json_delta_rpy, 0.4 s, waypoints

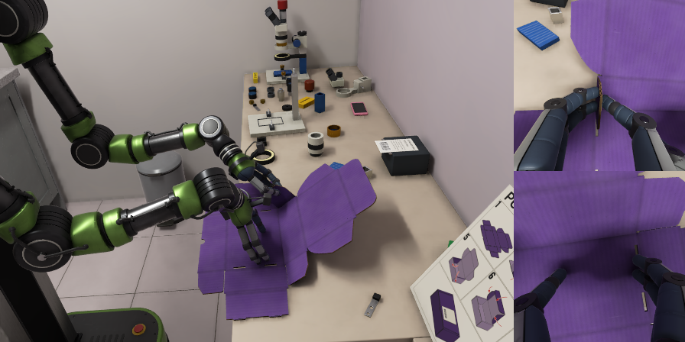R 621 -33 781, 38 -5 -92, -4 -100 4, 95, tips 0 -57 145, 12 55 147, -12 56 147. L 668 122 827, 72 -9 -69, -5 -100 7, 0, tips 0 7 145, 12 -8 146, -12 -8 147. Base. Camera 647 -809 1482, -2 85 -53, 100 -2 -8

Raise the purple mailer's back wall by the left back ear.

{"right": {"position": {"x": -1.2, "y": -1.2, "z": -14.0}, "rotation": {"roll": -0.2, "pitch": 0.3, "yaw": 0.0}, "grip": 0.74, "thumb": {"thumb_x": 0.0, "thumb_y": -0.1, "thumb_z": 0.8}, "index": {"index_x": 0.0, "index_y": 0.2, "index_z": -0.1}, "middle": {"middle_x": 0.0, "middle_y": -4.9, "middle_z": 1.2}}, "left": {"position": {"x": -20.7, "y": -1.5, "z": -6.7}, "rotation": {"roll": 0.2, "pitch": -19.9, "yaw": -0.2}, "thumb": {"thumb_x": 0.0, "thumb_y": -11.4, "thumb_z": -5.7}, "index": {"index_x": 0.0, "index_y": 9.0, "index_z": -4.1}, "middle": {"middle_x": 0.0, "middle_y": 10.7, "middle_z": -4.7}}, "base": {"forward": -0.1, "left": -0.2, "turn_left": 0.0}}
